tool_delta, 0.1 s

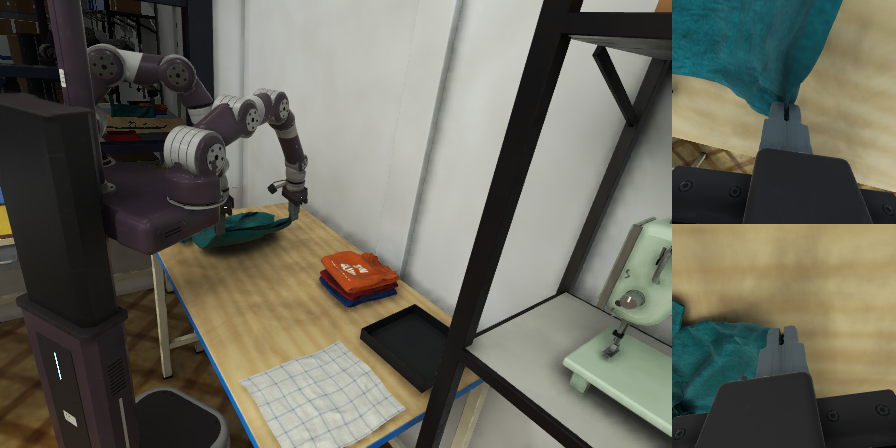R -94 592 1344, 1 99 16, 65 11 -75, 3. L -319 588 1163, 1 100 10, 63 7 -78, 3. Base. Camera 711, 5 41 91, 99 -11 0

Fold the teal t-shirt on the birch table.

R504492464506504499498 L503492463505504499498 B500500500
